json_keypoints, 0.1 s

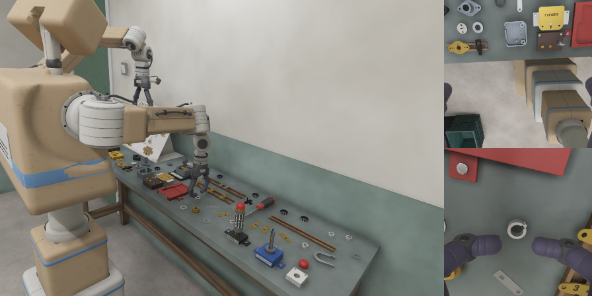R 468 -112 20, 0 0 -100, 98 18 0, 25, tips 0 -22 129, 0 20 129. L 400 207 326, 0 0 -100, 0 -100 0, 126, tips 0 75 146, 0 -74 147. Base. Camera -206 -851 569, 69 65 -32, 70 -71 7
{"right": {"points": [467.8, -112.3, 140.4, 445.7, -116.2, 20.4, 490.0, -108.1, 20.4], "thumb": [0.0, -22.1, 128.9], "index": [0.0, 19.6, 128.8]}, "left": {"points": [400.6, 206.6, 446.1, 400.3, 133.5, 326.2, 400.4, 279.6, 326.1], "thumb": [0.0, 74.6, 146.0], "index": [0.0, -74.0, 146.6]}, "base": [0.0, 0.0, 0.000]}

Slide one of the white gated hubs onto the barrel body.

{"right": {"points": [467.7, -110.9, 123.9, 442.6, -110.8, 4.0, 492.3, -110.9, 3.9], "thumb": [0.0, -23.8, 130.3], "index": [0.0, 22.6, 130.3]}, "left": {"points": [400.5, 206.5, 446.2, 400.3, 133.3, 326.2, 400.3, 279.4, 326.1]}, "base": [-0.1, -0.2, 0.000]}
